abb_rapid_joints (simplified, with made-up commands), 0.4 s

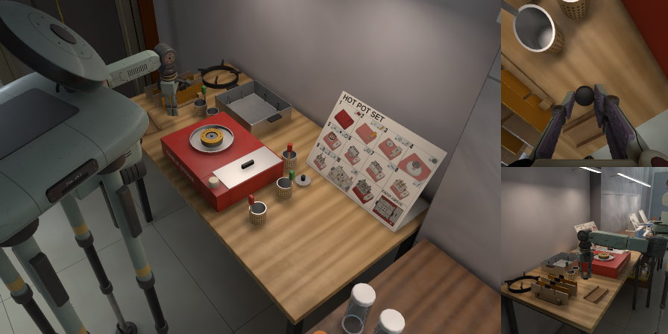R joints -75 97 86 94 83 94 40, 705 247 73, 1 0 -100, -86 -50 -1, 32. Torso joints 607. Base. Camera -312 -804 1080, 61 40 -68, 55 -83 0
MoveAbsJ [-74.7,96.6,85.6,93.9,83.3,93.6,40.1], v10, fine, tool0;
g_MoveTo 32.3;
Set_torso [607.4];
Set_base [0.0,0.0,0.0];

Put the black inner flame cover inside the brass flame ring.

MoveAbsJ [-73.5,100.9,80.1,104.6,76.6,96.6,28.2], v300, fine, tool0;
g_MoveTo 21.5;
Set_torso [608.4];
